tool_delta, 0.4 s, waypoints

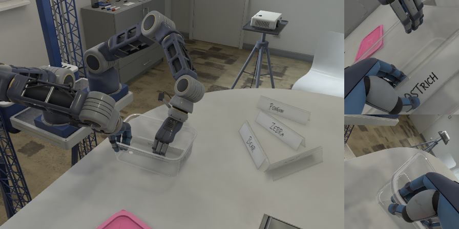R -158 597 732, -2 100 -5, 33 5 94, 0, tips 13 31 104, 18 45 105, 4 44 106, -10 42 102. L -33 635 766, -18 98 8, 44 1 90, 27, tips 13 -18 105, 18 -57 105, 4 -58 105, -10 -57 102. Camera 663, 1 55 84, 100 -1 0

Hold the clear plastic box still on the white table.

R500500500501500500499t501513496i498494498m500495497r500497499 L502499491500500500519t500511500i500488500m500488500r500489500
